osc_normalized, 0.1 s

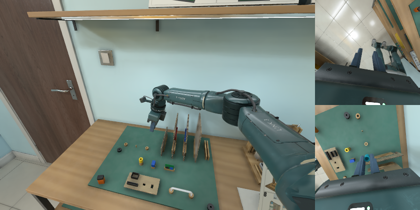R 622 -237 170, 14 15 -98, 76 -65 1, 15. L 308 350 376, 0 0 -100, 0 -100 0, 31. Base. Head -24 30. Camera 112 -37 622, 79 -35 -50, -41 -91 0

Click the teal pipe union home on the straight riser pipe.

[-0.058, -0.092, 0.094, 0.001, 0.003, -0.048, 1.00, 0.000, 0.000, 0.000, 0.000, 0.000, 0.000, 0.44, 0.000, 0.000, 0.000, 0.000, 0.000]
